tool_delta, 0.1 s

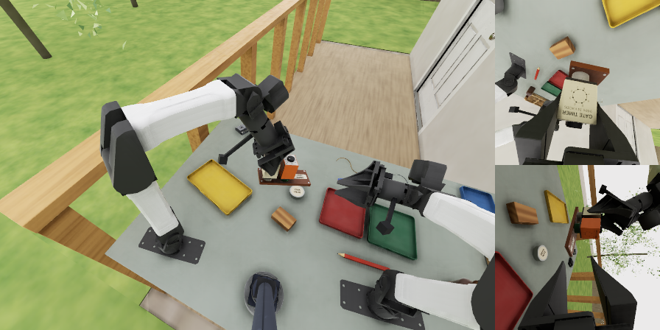R 260 478 313, -84 18 50, -16 -98 8, 45. L 66 458 375, 54 84 -9, -6 15 99, 49. Camera 641, 0 77 64, 100 0 0

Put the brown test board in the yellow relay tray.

R501499494501499500499 L516505497487508471490
